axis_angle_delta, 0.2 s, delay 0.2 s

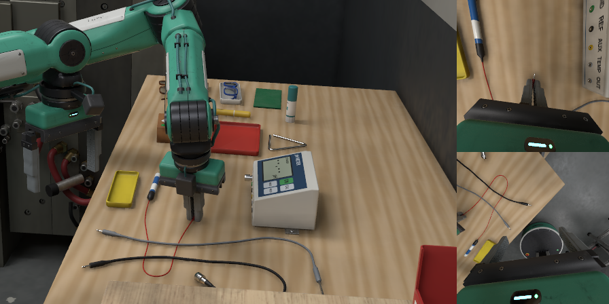R 572 13 158, 0 0 -100, 0 -100 0, 110. L 627 275 14, -9 24 -97, 93 38 0, 5. Camera 1460 -709 659, -57 73 -37, 77 63 6

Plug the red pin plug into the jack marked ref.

right position: 0.0 0.0 0.0; rotation: 0.65 -0.76 0.02 0.1
left position: -3.6 4.9 1.4; rotation: 0.05 0.02 -1.00 7.2; gripper: 0.0
